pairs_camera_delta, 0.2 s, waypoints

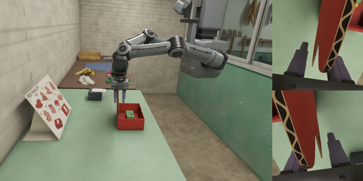R -135 -41 1413, -6 94 33, -99 -2 -14, 37. L -97 57 1133, -7 94 33, 99 2 14, 36. Base. Camera 643, 7 -94 -32

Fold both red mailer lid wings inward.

R: position x=+0 y=+0 z=+0 grip=-37 | L: position x=+0 y=+0 z=+0 grip=-36 | base forward=+0 left=+0 turn_left=+0.0
